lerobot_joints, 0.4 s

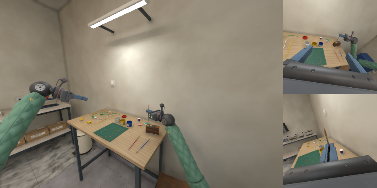R joints 29 25 1 118 -142 53 0, 858 -325 198, 95 33 1, 33 -95 0, 4. L joints 63 28 -20 95 -86 81 -15, 857 139 344, 25 -90 -36, -94 -31 13, 110. Torso joints 478. Camera 151 -29 493, 93 -31 -19, -32 -95 0
{"right_j1.pos": 29.3, "right_j2.pos": 25.1, "right_j3.pos": 0.7, "right_j4.pos": 117.9, "right_j5.pos": -141.5, "right_j6.pos": 52.7, "right_j7.pos": -0.5, "right_grip.pos": 4, "left_j1.pos": 63.4, "left_j2.pos": 28.0, "left_j3.pos": -20.5, "left_j4.pos": 95.3, "left_j5.pos": -86.0, "left_j6.pos": 81.3, "left_j7.pos": -15.3, "left_grip.pos": 100, "t1.pos": 477.8}

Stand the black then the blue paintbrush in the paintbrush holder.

{"right_j1.pos": 29.3, "right_j2.pos": 25.5, "right_j3.pos": 0.3, "right_j4.pos": 117.7, "right_j5.pos": -141.6, "right_j6.pos": 52.9, "right_j7.pos": -0.9, "right_grip.pos": 0, "left_j1.pos": 63.4, "left_j2.pos": 28.0, "left_j3.pos": -20.5, "left_j4.pos": 95.3, "left_j5.pos": -86.0, "left_j6.pos": 81.3, "left_j7.pos": -15.3, "left_grip.pos": 100, "t1.pos": 477.8}
